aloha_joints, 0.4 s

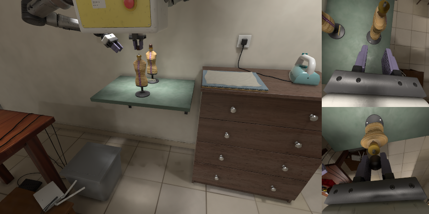R joints 93 -1 -111 107 87 -69 -72, 347 99 1152, 0 -1 -100, 0 -100 1, 24. L joints 46 75 -72 123 -74 46 -62, 360 247 1136, -1 -70 -71, -100 1 0, 35. Torso joints 577. Base. Camera -642 -305 1340, 83 23 -51, 25 -97 -3
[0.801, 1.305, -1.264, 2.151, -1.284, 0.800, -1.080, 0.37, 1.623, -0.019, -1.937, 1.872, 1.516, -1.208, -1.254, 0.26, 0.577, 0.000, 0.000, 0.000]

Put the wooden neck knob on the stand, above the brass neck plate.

[0.805, 1.308, -1.261, 2.156, -1.282, 0.803, -1.076, 0.37, 1.628, -0.030, -1.941, 1.862, 1.522, -1.200, -1.879, 0.20, 0.575, 0.000, 0.000, 0.000]
